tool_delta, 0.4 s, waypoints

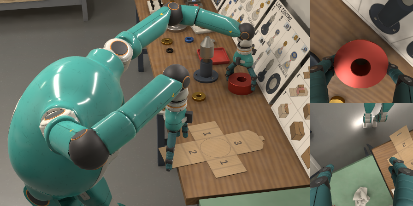R 39 939 1118, 0 100 0, 27 0 96, 126, tips 0 -75 146, 12 74 147, -12 74 147. L 339 1174 1823, 0 100 0, 70 0 -72, 102, tips 0 60 146, 12 -60 147, -12 -59 147. Base. Camera 1206, -1 57 82, 100 2 0

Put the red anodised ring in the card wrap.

R500500500 L471514450499500494486t500472500i500524501m500523501 B500500500
